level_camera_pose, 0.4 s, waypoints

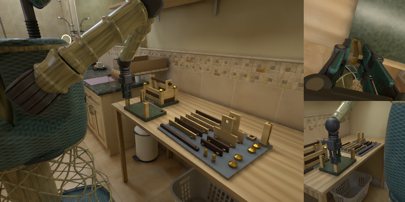R -181 384 1103, 0 100 0, 62 0 -79, 23. Base. Camera 491, -1 36 93, 100 3 0
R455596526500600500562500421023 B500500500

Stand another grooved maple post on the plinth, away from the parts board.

R455596526500600500562500421042
